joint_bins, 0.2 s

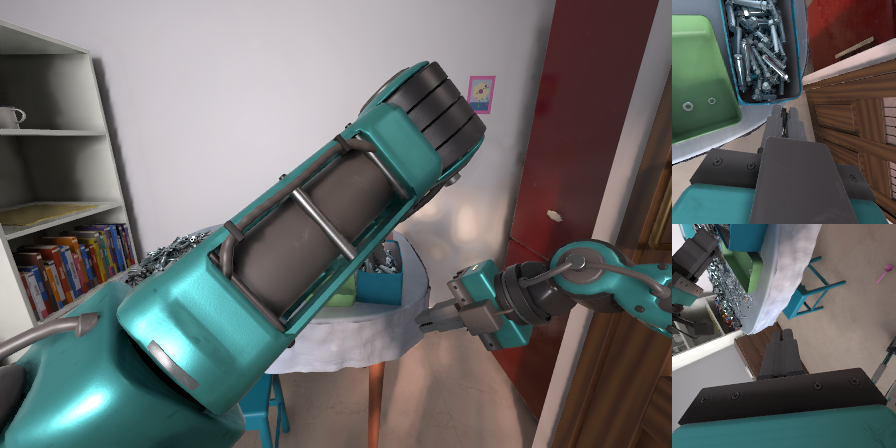R joints 97 -5 -96 66 -51 43 48, 442 254 137, -10 77 -63, 11 -62 -78, 2. L joints 123 -5 121 87 92 60 125, 560 457 137, 58 -2 -82, 38 -88 29, 10. Torso joints 21. Camera 101 71 401, 62 72 -29, 76 -65 0

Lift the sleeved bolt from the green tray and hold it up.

111 121 135 117 129 110 120 17 138 119 141 150 139 141 104 21 128
